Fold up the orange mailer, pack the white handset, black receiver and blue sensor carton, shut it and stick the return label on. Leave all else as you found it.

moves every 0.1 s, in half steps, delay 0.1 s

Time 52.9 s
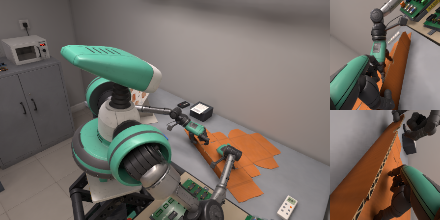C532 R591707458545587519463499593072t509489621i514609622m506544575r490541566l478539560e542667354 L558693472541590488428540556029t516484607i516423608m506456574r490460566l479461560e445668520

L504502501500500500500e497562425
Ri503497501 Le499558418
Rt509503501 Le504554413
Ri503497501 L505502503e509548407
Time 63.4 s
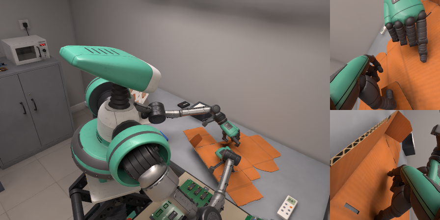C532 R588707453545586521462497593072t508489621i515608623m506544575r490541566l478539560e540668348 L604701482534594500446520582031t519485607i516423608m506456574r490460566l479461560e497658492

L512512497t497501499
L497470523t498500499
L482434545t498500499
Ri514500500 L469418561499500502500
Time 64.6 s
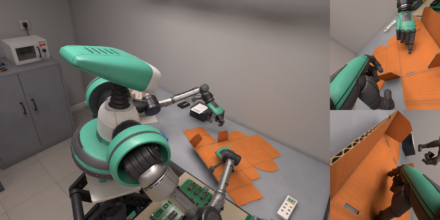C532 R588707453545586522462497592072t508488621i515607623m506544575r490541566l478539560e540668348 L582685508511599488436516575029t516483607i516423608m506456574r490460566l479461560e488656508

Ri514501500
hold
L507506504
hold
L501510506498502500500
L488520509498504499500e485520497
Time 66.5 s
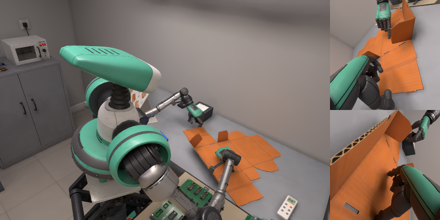C532 R588707453545586521462497593072t508489621i515608623m506544575r490541566l478539560e540668348 L557699523516598493436516575029t516483607i516423608m506456574r490460566l479461560e471675502

L507506504
L509510504
hold
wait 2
L507530503
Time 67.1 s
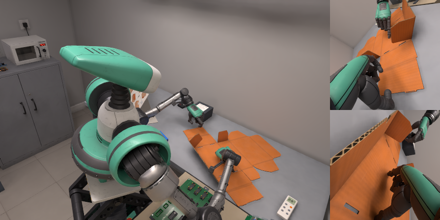C532 R588707453545586521462497593072t508489621i515608623m506544575r490541566l478539560e540668348 L557700523516598493435516575029t516483607i516423608m506456574r490460566l479461560e471675503

L507552503
L506556501
L508538500
L508530500
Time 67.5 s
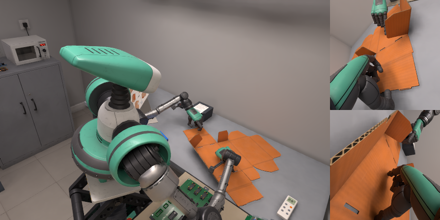C532 R588707453545586521462497593072t508489621i515608623m506544575r490541566l478539560e540668348 L557707523516598493436516575029t516483607i516423608m506456574r490460566l479461560e470676502

L508526500
L509518494
L511514487
L514514480
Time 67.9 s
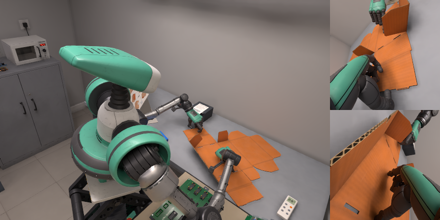C532 R588707453546586521462497593072t508489621i515608623m506544575r490541566l478539560e540668348 L557709522516599494435515575029t515484607i516423608m506456574r490460566l479461560e470676501

L515514478
L514516480t502497499
Ri514502499 L514514482
L513508485489502496500t504494498
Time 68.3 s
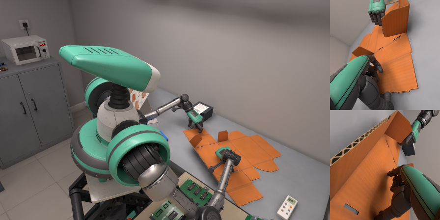C532 R588707453545586522462496592073t508488621i515607623m506544575r490541566l478539560e540668348 L558709521516599495435514575033t513487608i516423608m506456574r490460566l479461560e470677500

L513498485483502490500t504493498
Ri514503499 L512480481477506483500t505492497
L513464476475508479500t505491496
L517452467477510483500t505490495
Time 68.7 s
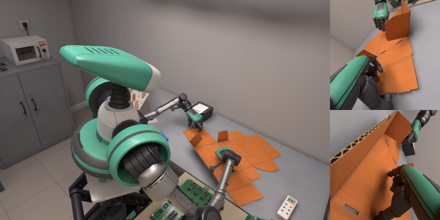C532 R588707453545586522462496592073t508487621i515607623m506544575r490541566l478539560e540668348 L558706520523596485439526575034t514488609i516423608m506456574r490460566l479461560e470677500

Ri514504498 L521452458483508490500t505488494e502496501
L525458449489508496500t504488493e504498501
L523472456494506499500t503491495
L507502496
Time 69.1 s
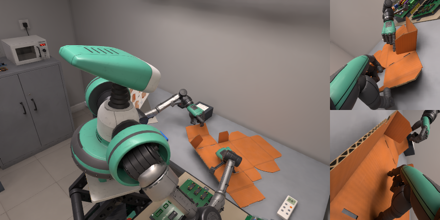C532 R588707452545586523462496592076t507485620i515608623m506544575r490541566l478539560e540667348 L560694515528593476445536575023t517477604i516423608m506456574r490460566l479461560e470675502

L492524545496498501500
L488526552t501502500
Rt512507503 L495512530t498507503
Lt497508504
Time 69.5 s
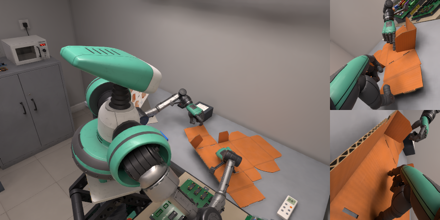C532 R589707452545586522462496592076t507485620i515609622m506544575r490541566l478539560e540668348 L558696519528592475445537575021t519475603i516423608m506456574r490460566l479461560e471674504

L505504503500498500500
hold
hold
Ri515501499
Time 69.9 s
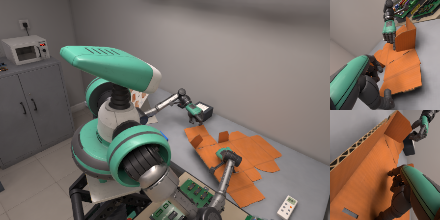C532 R589707452545586522462496592076t507485620i515609622m506544575r490541566l478539560e540668348 L558696520529592475445537574028t516483606i516423608m506456574r490460566l479461560e470675504

hold
Ri514501500
Rt511508504 L505506505
Rt512508504
hold
L505504505
hold
Rt511509503
L505522503
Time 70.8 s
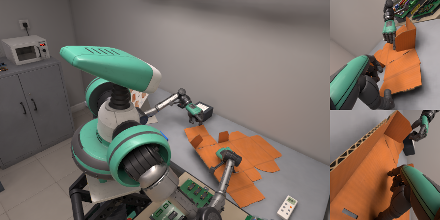C532 R589707452545586522462496592076t507485620i515608623m506544575r490541566l478539560e540668348 L558696520529592475445537574028t516483606i516423608m506456574r490460566l479461560e470675504

L504550501499496502500
Rt511508503 L509560488496496499500
Ri514501500 L517542467493502496500
Rt511507503 L521516450487510489500
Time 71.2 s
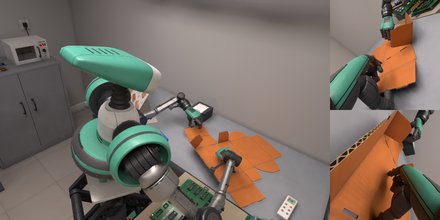C532 R589707452545586522462496592076t507485620i515608623m506544575r490541566l478539560e540668348 L558703519530592475443538573030t515485607i516423608m506456574r490460566l479461560e469676502

L525498441482516484500
L529484432477518481500t504492498e511502487
Rt511510504 L531470431479518482500t504490497e512498491
Ri515504498 L533460431485514487500t503488496e508500492
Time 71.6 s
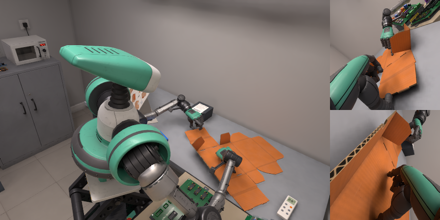C532 R589707452545586523461495592078t507481619i515606624m506544575r490541566l478539560e540668348 L559700512536586464455550574036t515490608i516423608m506456574r490460566l479461560e469677501

Rt511511505i515505498 L534452433495508497500t502488496e503502495
Rt511512505 L535456432506502507500t502491497e503504495
Ri515506498 L533458439515498513500t502498499
Ri515505498 L530454444522496515500t502501501
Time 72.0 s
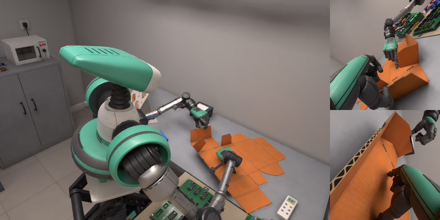C532 R589707452545586522462496593078t507482619i515607623m506544575r490541566l478539560e539668348 L564689500534586463459549577023t516477604i516423608m506456574r490460566l479461560e471676501

Rt511511505 L528454446527496518500t501502501
Ri515504498 L531462441529496518500t500504502
Rt511511504 L534472436529496518500t499505502
Rt511512504 L535484432524496517500e534472504
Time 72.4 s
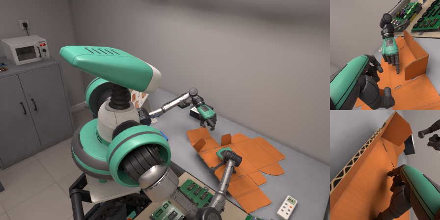C532 R589707452545586522463496593078t507483620i515608623m506544575r490541566l478539560e540668348 L569680488524595481452528583026t517480606i516423608m506456574r490460566l479461560e476673501

L535494430520496514500e532472505
L520500471512498509500t499501500e514474523
Rt511511504 L492500537e486482538
Rt511510504 L473486595502498500500
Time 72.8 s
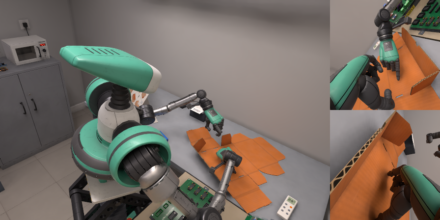C532 R589707452546586521463497593078t507483620i515608623m506544575r490541566l478539560e540668348 L573678479516599494449513585029t516483607i516423608m506456574r490460566l479461560e481668502

L466460609501494494500
L476456582503494493500
L490474544501496498500
Ri516505498
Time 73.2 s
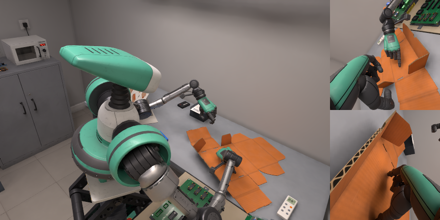C532 R589707452545586522462496593078t507482619i515607623m506544575r490541566l478539560e540667348 L566671496520598497446514583029t516483607i516423608m506456574r490460566l479461560e475665511

hold
Ri516505498
R491552506i516505498
R485554514
R479554525
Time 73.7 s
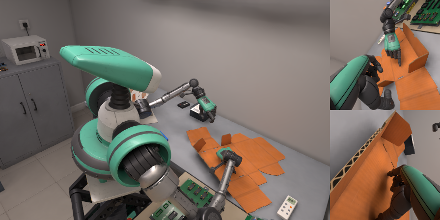C532 R589707452545586522462496593078t507482619i515607623m506544575r490541566l478539560e540667348 L566670496520598497446514583029t516483607i516423608m506456574r490460566l479461560e475665512

R477552532
R477552532
R477554532
R478554530i515504498
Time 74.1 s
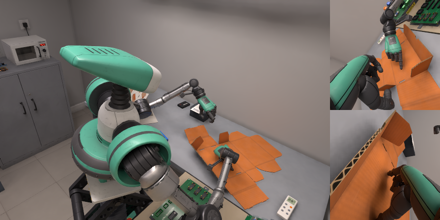C532 R587707457545586522462496592079t506483619i516609622m506544575r490541566l478539560e540669351 L566670496520598497446514583029t516483607i516423608m506456574r490460566l479461560e475665512

R482552521
Ri515502499
R491552504
Ri515501499
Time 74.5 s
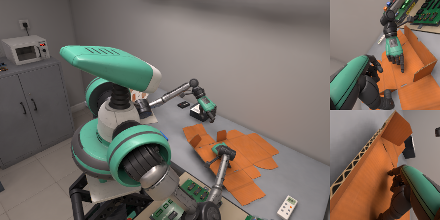C532 R585707460545587522462496592080t505482619i516610622m506544575r490541566l478539560e540669354 L566670496520598497446513583029t516483607i516423608m506456574r490460566l479461560e475665512

hold
L506506507498500500500
Ri514501500 L505508519496500499500e499506496
Ri514500500 L503516538493498497500e497514488
L500530562488496494500e493524479
L492548578484496493500e489532472
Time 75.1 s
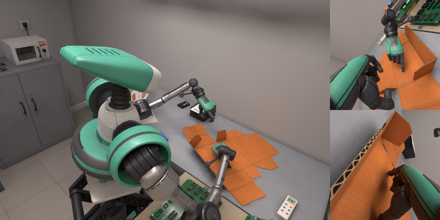C532 R585707460545586523462496592080t505482619i515610622m506544575r490541566l478539560e540669354 L566671499521598495446516583029t516483607i516423608m506456574r490460566l479461560e475666511

Ri514500500 L480566589482494492500e486536466
Ri514499500 L469584585480494492500e483538463
L462592575480492492500e481536463
L458592559480492494500e482532467
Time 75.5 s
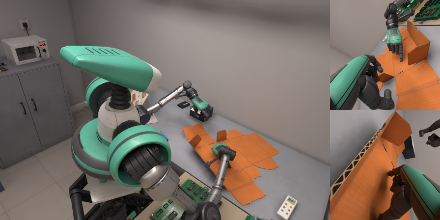C532 R585707460545586523462496592080t505481619i515609622m506544575r490541566l478539560e540669354 L562682513527595484444529578029t516483607i516423608m506456574r490460566l479461560e473672504

L463578544485494497500e486524475
L475556526490496500500e492514483
Ri514499501 L491528512e496506493
Le500502498
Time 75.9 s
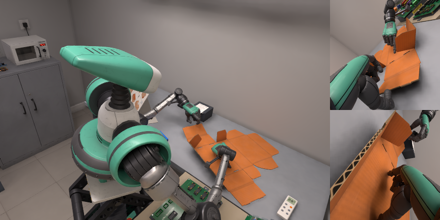C532 R585707461545586523462495592080t505481619i515609622m506544575r490541566l478539560e540669354 L554696521531592475442539572029t516483607i516423608m506456574r490460566l479461560e470678499

hold
Ri514498501 L505506505500500500500
hold
L505518505
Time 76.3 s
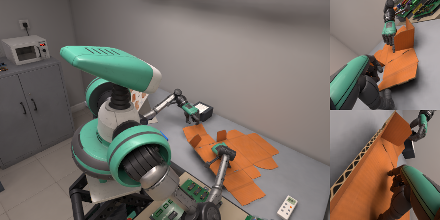C532 R585707460545586523462495592080t505481619i515609622m506544575r490541566l478539560e540669354 L553697522531592475442539571029t516483607i516423608m506456574r490460566l479461560e470678499

Ri513498501 L508548500500498502500e481504507
L511564493501496504500e478508503
Ri513498501 L513548487
Ri513498501 L517518476500500500500
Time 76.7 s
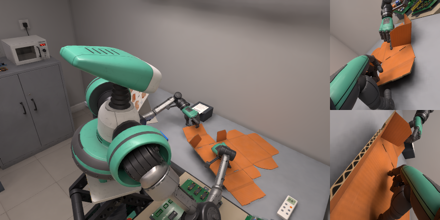C532 R584707461545586523461495592080t505481619i515608622m506544575r490541566l478539560e540669354 L554704521530592476441538571029t516483607i516423608m506456574r490460566l479461560e467679499

Ri513498501 L520502464495506495500e498506492
L521496460489510490500e498502499
Rt513513505 L519486467484512483500
L516476470481512480500e500498502
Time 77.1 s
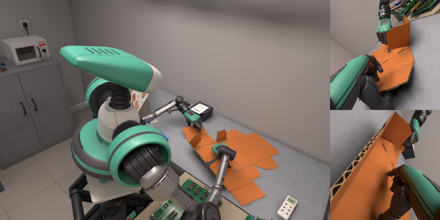C532 R584707461545586523462495592080t505481619i515608623m506544575r490541566l478539560e540669354 L557705514532591472444542572029t516483607i516423608m506456574r490460566l479461560e466680498

L515464466481514482500e503498505
Ri513498501 L518456463489514488500
L522444462497508497500
L524438464508502506500e504494509
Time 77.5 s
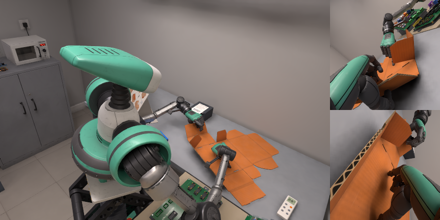C532 R584707461545586523461495592080t505481618i515608623m506544575r490541566l478539560e540669354 L559698506539583460456555571029t516484607i516423608m506456574r490460566l479461560e467679498

L525440459518498514500e503488520
Ri513498501 L528448454523496517500t501498499
L533454447527496520500
L536462442527496520500t501498499r500501499
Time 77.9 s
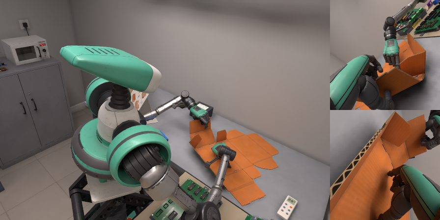C532 R584707461545586523461495592080t506481618i515608623m506544575r490541566l478539560e540669354 L563685498533589469453544577030t516484607i516423608m506456574r490459566l479461560e469677500

L537470438527496520500t501498499
L538480436525496519500r499501499
L539490431522496515500e539472501
L527496457515496511500e525478509
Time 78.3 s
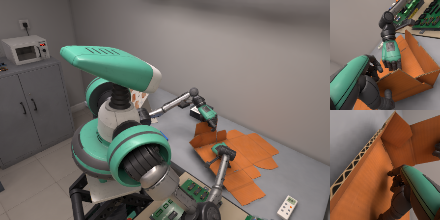C532 R584707461545586523461495592080t506481618i515608623m506544575r490541566l478539560e540669354 L569679486521597488447522582029t517484607i516423608m506456574r490460566l479461560e477673500

L495500524t499497499r500501500l500501499e493488524
L470488581500498500500
L461466604501494496500t499498499
Rt513514506i513497501 L469454585503494493500
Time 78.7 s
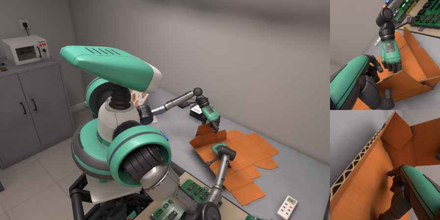C532 R584707461545586523461495592080t506481618i515608623m506544575r490541566l478539560e540669354 L569677486517598496445513582028t516482607i516423608m506456574r490460566l478461559e477669504

L485468551501496498500t500501500r500499500
hold
hold
Rt513514506
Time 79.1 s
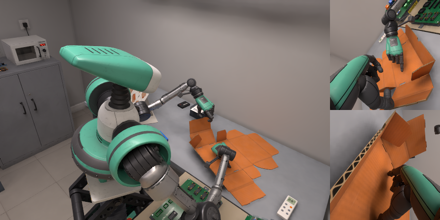C532 R584707461545586523462495592080t505481619i515608623m506544575r490541566l478539560e540669354 L564670497520598497443514581028t516482606i516423608m506456574r490460566l478461559e474668509

Lt500501500
Rt511515505
Rt510515505 L507506503500498500500t500502501i500499500
R494538501 L515502486509496494500t499507508i499493508
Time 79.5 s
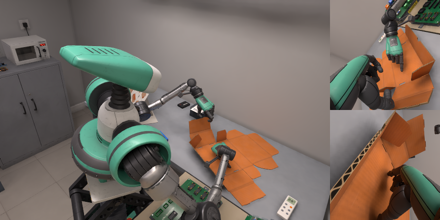C532 R584707461545586522462496592080t505481619i515608623m506544575r490541566l478539560e540669354 L564670497519598497443514581029t516483607i516423608m506456574r490460566l478461559e474668509

R494522501t513515506i508496502 L527500465520494487500t499511514i499488517
R499502494t512515504i502491503 L535496449526494481500t499515516i499485516
R502482483t510516502i500487502 L535494440530494481500t498517510i500487509
R524474453495504514500i499488502 L531496441530492481500t500516504i501488502
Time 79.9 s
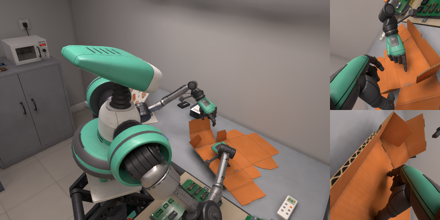C532 R584706461544587520462498592069t508490623i516605624m506544575r490541566l478539560e541669354 L568670492526596509441509580046t515494620i515410623m506456574r490460566l478461559e475669508

R548472423500514525500t504510496i499489500 L528502442530492481500t502513499i501491499
R566476403501520533500t500508490i499490492 L530522442523494484500t501507499i500492498
R567478400504522534500t500511484i499489488 L533542441514498489500i500496499
R567480400504522536500t501509486i501489483 L531568450
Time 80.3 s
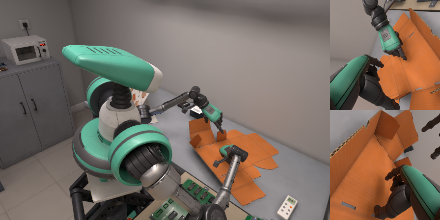C532 R591701448533593516469494595044t515507621i515589625m506544575r490541566l478539560e542665348 L575670481537588529438501578070t516511623i515397624m506456574r490460566l478461559e477670504

R565482401502522536500t500504491i500496491 L525586459501500498500
R554490397501518529500t500502497i501497494 L519598475
R540500392501512520500t500504499i500497499m500500499r500500499 L515602484
R528510384499508513500t500501500i500500499e488480447 L511604493e476528477
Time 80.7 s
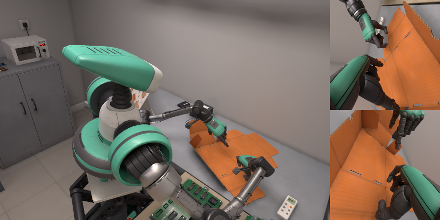C532 R603698428513598515485487598030t516516607i516579610m506544575r490541566l478539560e543660341 L581686473539587531437500578072t515512623i515394624m506456574r490460566l478461559e476675498

R522516384498506511500t500503499i500498499e486480448 L507602496
R518534399498504509500t500499500i500500499 L504580499
R510556422499502506500 L502552501
R506556454 L500532502
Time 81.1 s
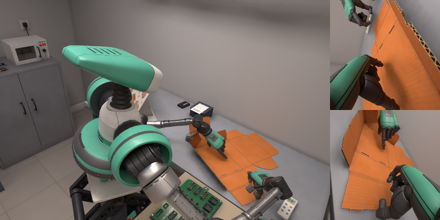C532 R608701405506599514491486599026t516519606i516577608m506544574r490541566l478539560e540657332 L582705472539587531438500578072t515512623i515395624m506456574r490460566l478461559e471679494

R502542481 L498530500t501500500
R500530500 L499532502
R501528504 Lt505499501i503499500
R501528504 Lt507498501i505499500
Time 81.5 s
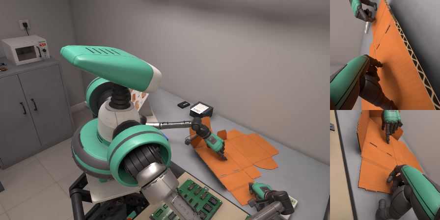C532 R608709399505599515491486599028t516517607i516577608m506544574r490541566l478539560e539659331 L582707471541586532438501578073t510514622i512395623m506456574r490460566l478461559e471680494

R501528506499500502500 Lt509498502
Rt501498501 Li507499501
Lt510497502
Rt502497501 Lt512496502i508498500
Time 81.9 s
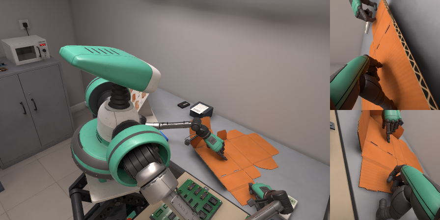C532 R608709399506599513492487599027t515518606i516577608m506544574r490541566l478539560e539659331 L582707471541585532437501578073t510514622i512396624m506456574r490460566l478461559e471680494

R502526508 Lt512496502
R499526513 Lt513496502i508500501
R494526520501500504500 Lt513496502i508500501
R491526525 Lt514496502
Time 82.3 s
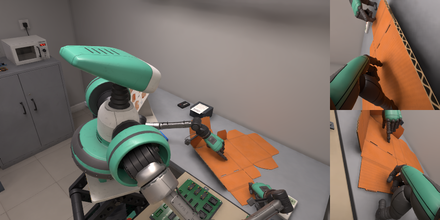C532 R608709399506599513492488599029t516517607i516577608m506544574r490541566l478539560e539659332 L582707471541585532437501578073t511513622i513394623m506456574r490460566l478461559e471680494

R491526525 Lt514496502i508501501
R491526525 Lt514496502
R491526523t503499501 Lt515495502i508501501
hold
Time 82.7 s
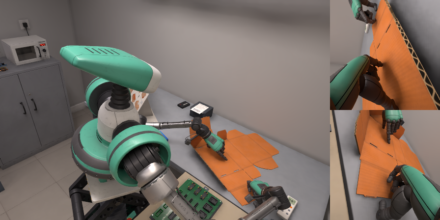C532 R607709402506599512492489599029t515516607i516577608m506544574r490541566l478539560e539659332 L582707471541585532437501578073t513513622i515394624m506456574r490460566l478461559e471680494

Rt504499500
Lt515494502
Rt505500500
Lt515494502
Rt505500500 Lt516493502
hold
R496526509
R494526512t505499500 Lt516492502
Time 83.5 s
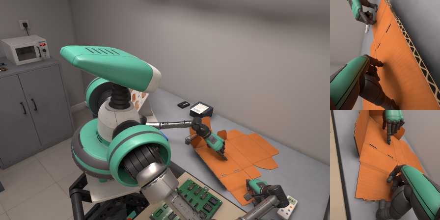C532 R607709404506599512492489599028t515517607i516577608m506544574r490541566l478539560e539659333 L583707472541585532438501578073t514514622i516394624m506456574r490460566l478461559e471680494

R496520509511500504500
R496510507519498504500
R496496507526496504500 Lt516491502
R494482510530494505500t506500500
R492468516526494504500 Lt517491503i506501501
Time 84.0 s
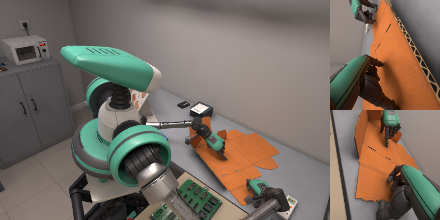C532 R606708404505598521491480598029t516516607i516577608m506544574r490541566l478539560e538660332 L583707472541585532438501578074t514514622i516394624m506456574r490460566l478461559e471680494

R489458525517494504500t505502499 Lt517490503
R485460532507494503500t504503499
R484464539503492503500 Lt516489503i505500500
R482470545502492501500t503505498
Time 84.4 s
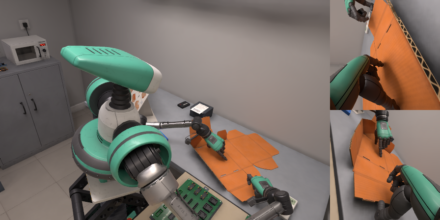C532 R605700406502595532487468594031t517514608i516577608m506544574r490541566l478539560e537661332 L583706472542585532438501579073t515514622i516395624m506456574r490460566l478461559e471680494

R481478550503494503500 Lt516489503
R488498527t502506498e503498503 Lt516488503i505499500
R503522497
R524518462500504500500t500502499 Li504498500
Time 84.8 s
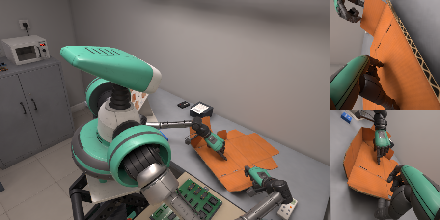C532 R602695412500595532483468593027t519518606i516577608m506544574r490541566l478539560e539660333 L583707471541585532438501578073t515514622i516396624m506456574r490460566l478461559e471679494

R530512452500506500500t499501500 Lt516488503
R545494491495508495500t498500500
R562480545488508493500t498499501
R566486587483506490500t498498501
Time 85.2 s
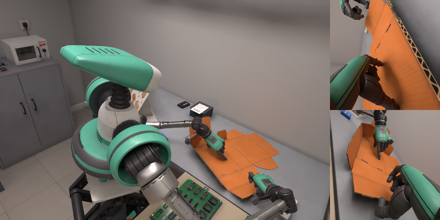C532 R607697405502595532486469594026t519520606i516577608m506544574r490541566l478539560e539659333 L582707472541585532438500578073t515512623i516394623m506456574r490460566l478461559e471679494

R556506598483506488500t498498501
R548524600484506485500 Li504501500
R545530596484508483500t499499500
R537552580489506486500t500499500
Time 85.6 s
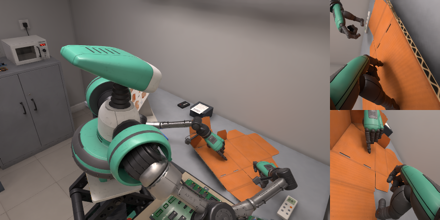C532 R618696422511597521488480597028t516518607i516577608m506544574r490541566l478539560e548657348 L582707472541585532438500578073t515512623i516394624m506456574r490460566l478461559e471679494

R525576554492504492500
R512574526
R507552511 Lt516488503
R505532503 Lt516487503
